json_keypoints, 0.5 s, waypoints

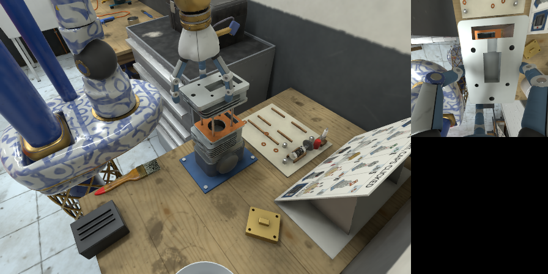R 238 -283 304, 6 2 -100, -56 -83 -5, 106, tips 0 -33 148, 57 50 144, -65 38 147. Base. Camera -11 -678 622, 36 58 -73, 82 -57 -4
{"arm": {"points": [230.7, -286.0, 423.9, 273.7, -231.1, 307.6, 203.0, -335.7, 300.8], "thumb": [0.0, -33.4, 148.4], "index": [56.7, 49.7, 144.2], "middle": [-64.8, 37.5, 146.5]}, "base": [0.0, 0.0, 0.000]}

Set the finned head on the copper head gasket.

{"arm": {"points": [229.3, -285.2, 421.2, 269.1, -237.3, 304.4, 206.5, -329.8, 298.6], "thumb": [0.0, -0.6, 133.3], "index": [25.0, 13.0, 144.4], "middle": [-64.8, 37.6, 146.5]}}
